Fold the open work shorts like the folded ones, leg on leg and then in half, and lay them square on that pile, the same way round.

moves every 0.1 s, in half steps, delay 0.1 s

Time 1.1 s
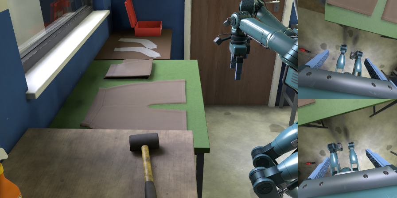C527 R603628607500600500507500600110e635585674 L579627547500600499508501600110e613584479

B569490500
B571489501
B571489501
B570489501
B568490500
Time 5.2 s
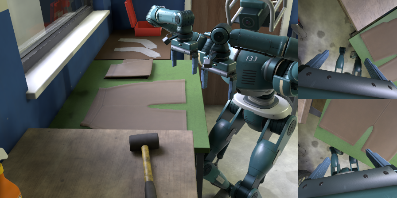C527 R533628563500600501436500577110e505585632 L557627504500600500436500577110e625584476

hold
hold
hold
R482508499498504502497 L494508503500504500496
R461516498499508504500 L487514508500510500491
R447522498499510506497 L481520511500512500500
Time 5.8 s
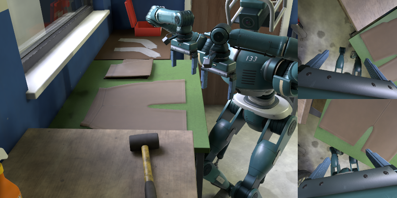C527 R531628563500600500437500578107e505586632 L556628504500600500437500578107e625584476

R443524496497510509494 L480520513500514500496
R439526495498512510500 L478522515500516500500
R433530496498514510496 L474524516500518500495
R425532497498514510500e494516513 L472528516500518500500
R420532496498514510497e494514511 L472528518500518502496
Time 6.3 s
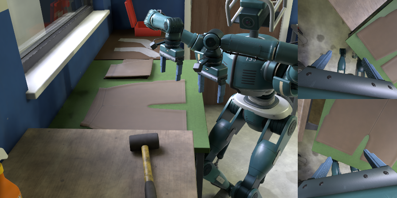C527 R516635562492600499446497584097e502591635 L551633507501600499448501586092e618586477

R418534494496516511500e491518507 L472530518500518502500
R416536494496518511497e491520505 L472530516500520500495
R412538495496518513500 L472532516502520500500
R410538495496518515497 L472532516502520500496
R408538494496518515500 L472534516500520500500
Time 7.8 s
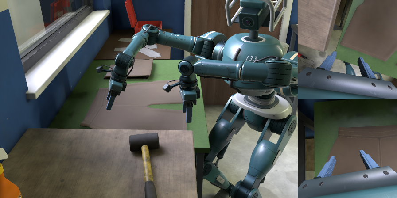C527 R446665557461592500491496600075e495607626 L531661517500600500494500600067e597600481

R430528494496514511497 L486548504500512500497
R434526494497512509500 L488546502500510500500
R442524492497510509497 L488542502500510500500
R448522494497510509500 L490538503500508500500
R457518494497510507500 L490530503500506502500
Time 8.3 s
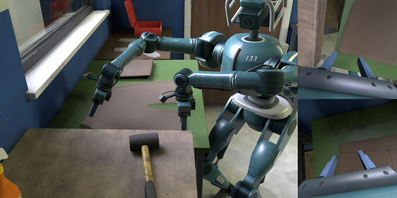C527 R428672555453588503503498600066e494614616 L528673518501600500505500600064e593607482

R473510496499506504500 L494518501500504502500
R491502497 L500506500500502500497
R500500500 L500500500500500500497
hold
hold
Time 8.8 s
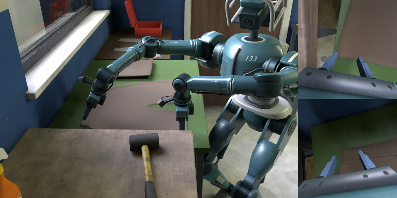C527 R422675554451587504508500600066e495617611 L527678518500600500508500600061e591609483

hold
R498508500 L501506496
R496516499 L501512492
R493524497 L498518488
R493524497 L498520488500500500497
R494526499 L499522490
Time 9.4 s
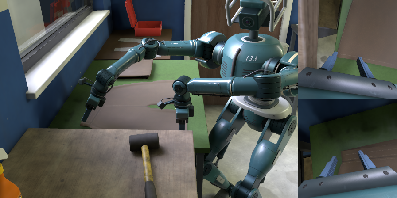C527 R422678554451587504508500600066e495618610 L527680517500600500508500600061e592611482

R494524501 L499522492
R494522501 L499520494
R498520500 L499518496e498500502
L500512498e498498502
R500502500
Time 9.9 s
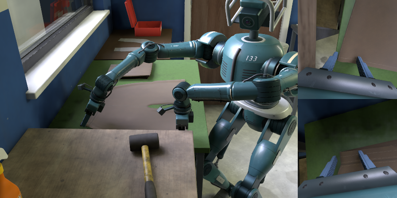C527 R420684554451587504508500600066e495622608 L526685515500600500508500600058e591613482

hold
hold
R500504500 L500502500
R500506500 L500506500
R500508500 L500508500
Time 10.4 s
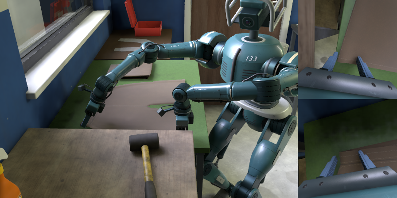C527 R420685554451587504508500600066e495622608 L526686515500600500508500600058e591613482

R500508498 L500508500
R500508500 L500508500
R500508500 L500508502
hold
hold
R500506502500500500492 L500506502500500500493
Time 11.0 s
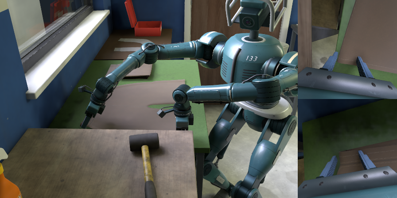C527 R420686554450587504508500600066e495623608 L526688515500600500508500600058e591614482

R501506504500500500485 L501506506500500500490
R499506508 L501506508500500500490
R499506508500500498478 L501506506498500498490
R500508510 L501506506
R499506508498500500476 L501506504498500498492
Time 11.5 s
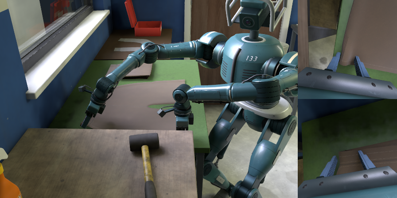C527 R420686555450587505508499600061e495623609 L526688516500600501508499600039e591614482

R501506506 L501508506500500500500
R499508506500500498490 L501508504500500500494
R499508506500500498490 L501506506
R499508506500500500490 L501508506498500498493
R501506506 L501508508
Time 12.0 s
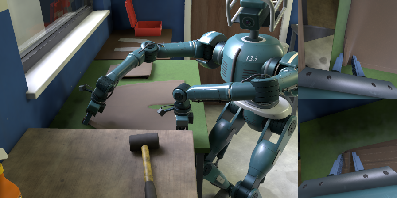C527 R420686557450587504508500600028e494623611 L526687517499600500507500600026e590614482

R499506508500500498490 L501508506500500500492
R499508508500500498500 L503508508
R499506506498500500492 L503508506500502498493
R499506508500500500493 L503508506500502498493
R499508508500500498495 L503508508500500498495
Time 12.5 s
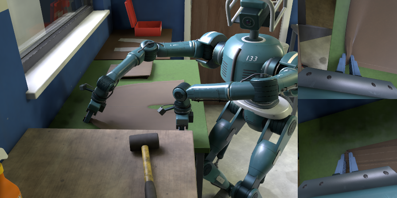C527 R421686559450587504508500600009e494622614 L526687519499600500508500600011e590614483

R500508510500500498495 L503508508500500498495
R500508510 L501508508500500498495
R499508508502500500500 L501508506
hold
hold
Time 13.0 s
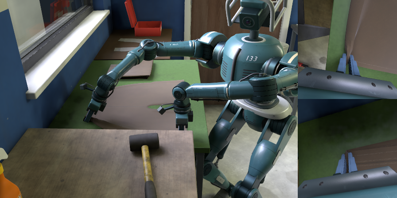C527 R421686560450587503508501600008e493622615 L527687520500600500507500600010e589614484

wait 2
R499502506 L503494506
R499498508 L504480512
R499492508 L502466514
R501484506 L500456514
R501480506 L500452516
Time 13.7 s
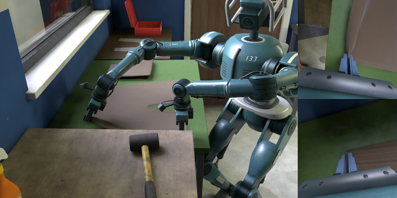C527 R421685561450587504508500600008e493621616 L527684522500600500508500600005e589612484

R501480506 L501450518500500500490
R501480508 L501448520
R501480506 L503446522
R501482506 L501448522
R501482506 L502450524e498470516
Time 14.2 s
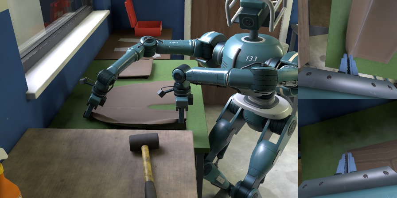C527 R421680563451587504508500600006e493618619 L527670527500600500507500600004e589605486

R501482508 L502452528e495470521
R501482508 L503452536e495472523
R501482508e503484510 L503454544
R501482508 L504452552500502500500
R501482510 L504452556
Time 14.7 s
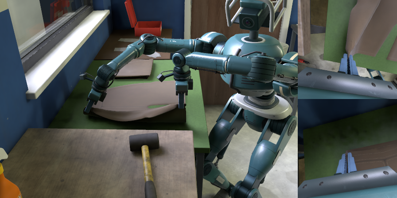C527 R422675564451587504508500600006e494616621 L527657536500600500507500600004e588598492

R503482510 L505454558
R501484508 L504456556
R501484508 L504460552
R501486506 L505466546
R501488504 L504472538
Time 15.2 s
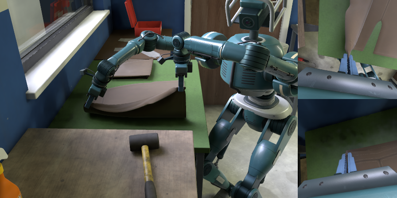C527 R422671567451587504508500600006e494613624 L528645550500600500508500600004e585592501

L501482522
hold
L500500500
hold
hold
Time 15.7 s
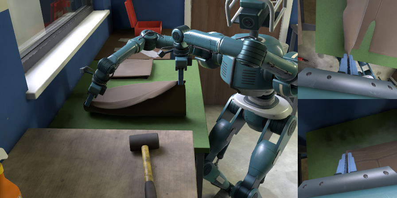C527 R422669567451587504508500600006e494612625 L528641556500600500508500600004e584590505

hold
hold
hold
hold
hold
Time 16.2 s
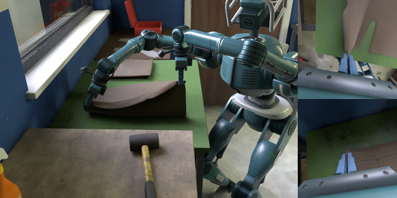C527 R422669567451587504508500600006e494612625 L528641556500600500508500600004e584590505

B497497500
B491491500
B484484500
R501498504 B478478500
B474472500
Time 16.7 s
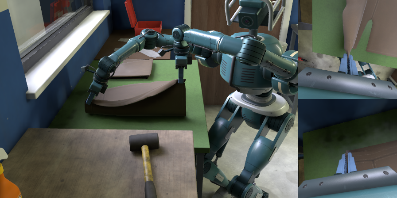C527 R423669573451587504508500600006e495612629 L529641562500600500508500600004e584590509

B470468501
B467466501
B465465501
B465465500
B467466500
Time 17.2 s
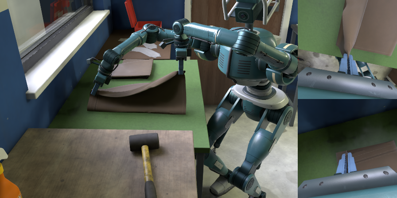C527 R425669597450587504508500600006e496612652 L531641586500600500508500600004e586590532

B469468500
B473472501
B477477501
B483483500
B489489500
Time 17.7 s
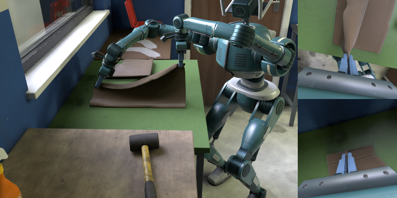C527 R427669618450587504507500600006e498612674 L533641607500600500508500600004e588590555

hold
hold
hold
hold
hold
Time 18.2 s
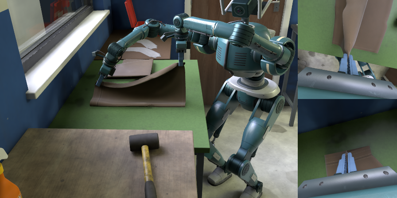C527 R427669620450587504507500600006e499612678 L533641609500600500508500600004e589590558

hold
hold
hold
hold
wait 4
R500500500498500500500 L500500502
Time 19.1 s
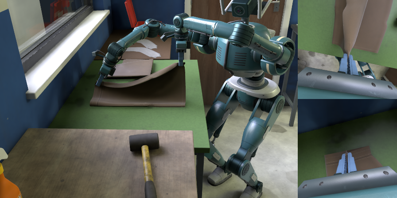C527 R427669620450587504507500600006e499612678 L533641609500600500508500600004e589590559

R500502502492500501500 L501506510498500500500
R498504502484500502500 L503510520496500501500
R499506504476500502500 L502514530494500501500
R499506506470500502500 L503516534494500501500
R499508506468500503500 L503520536494500499500
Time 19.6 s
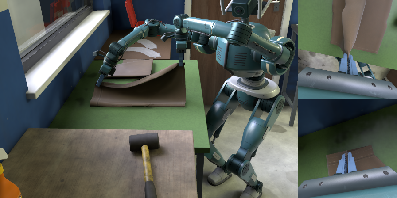C527 R427670621450586492507513599006e498613684 L533644614499600497508503600004e587590561

R499510506466500503500 L504520538494500499500
R499508506468500503500 L504518538494500501500
R499506506468500505500 L503518536494500501500
R499506504472500504500 L503516532
R499508504478500501500 L502514526496500501500
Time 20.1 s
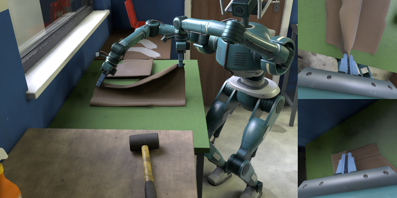C527 R427672622447579468507541591006e500618698 L534649623499600491508509599004e583590570

R498502502488500500500 L502508514
hold
L500498500
hold
R500502498
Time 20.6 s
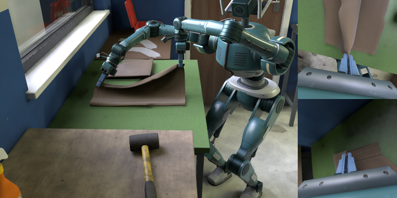C527 R426673623448576462507548587006e501620703 L534650626499600490508510599004e582591573

R501502492 L501500496 B500500499
R502500484500498502500 L502500490 B500498496
R504500473 L503500481500498500500 B499496493
R507500463498496500500 L507500477500496500500 B498495490
R509500452500494500500 L508500471500494500500 B497494487
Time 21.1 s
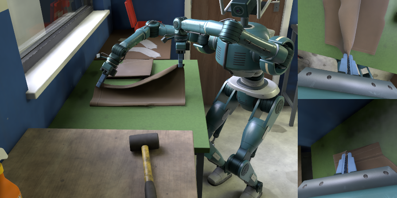C527 R426673622447576463507548588006e500620702 L534650625499600490508510599004e581590573

R510498442500494500500 L509498464500494500500 B497493485
R510498434500494500500 L510498462500492498500 B496491483
R511500428498492500500 L512500458498492498500e519490467 B496490481
R514500421498492500500 L513500454498492500500 B496489479
R516500417500492500500e491496437 L515498449500492500500 B495489478
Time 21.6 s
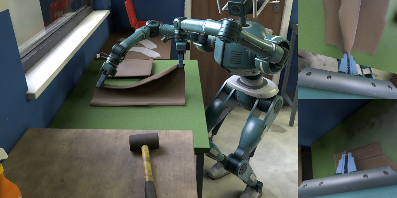C527 R427673622447576462507548587006e500620702 L534650625499599490508510599004e579589571

R515498413500490500500e492492432 L514500447500490500500 B495489477
R515498413500490500500e494498432 L514500447500490500500 B495489476
R515498411500490502500 L514500447500490500500 B495488476
R517500411500490500500 L514500445500490498500 B495488477
R516500415498492500500 L515500449498492498500 B495488478
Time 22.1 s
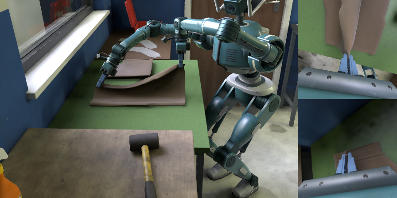C527 R427673622447576463507548588006e501619701 L534650625499600491508510599004e577588569

R514500419498492500500 L513498452498492500500 B496489478
R513500423500492502500 L511498454500492500500 B496490479
R512500429500492502500 L512500458500492500500e525496466 B496491481
R511498438500494500500 L510500462500494500500e522494472 B496492484
R510498448498494500500 L509498468500494500500 B497493486
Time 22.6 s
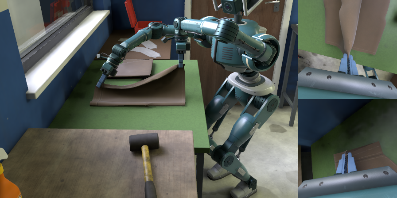C527 R427673622447576462507548588006e504622700 L535650625499599490508510599004e576588568

R508500456 L506498473 B498494488
R505502467500496500500 L505500479500496500500 B498495491
R504500475 L504500487 B499497494
R502498488 L503500493 B499498496
hold
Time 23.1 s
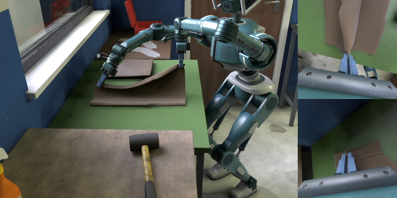C527 R427673622447576462507548587006e506623698 L535650625499600490508510599004e575588568

hold
hold
hold
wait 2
R500502502 L502512512498500500500
R499504504 L502524524494500501500
